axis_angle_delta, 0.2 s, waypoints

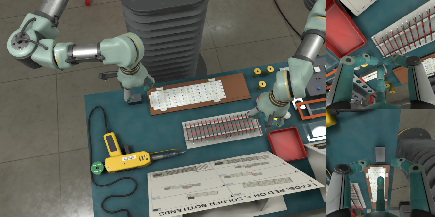R 416 -159 90, 0 0 -100, -85 53 0, 54, tips 0 -35 146, 30 17 147, -30 17 147. L 584 249 61, -1 0 -100, -1 -100 0, 13, tips 0 14 133, 13 -7 133, -13 -7 133. Base. Camera 859 -129 951, -38 5 -92, 18 98 -2

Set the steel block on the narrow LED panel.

right position: 0.1 -0.3 -3.4; gripper: 5.4; thumb: 0.0 0.0 0.0; index: 0.0 0.0 0.0; middle: 0.0 0.0 0.0
left position: 0.0 0.0 0.0; gripper: 1.3; thumb: 0.0 0.1 -0.1; index: 0.0 0.0 0.0; middle: 0.0 0.0 0.0
base: 0.0 0.0 0.0
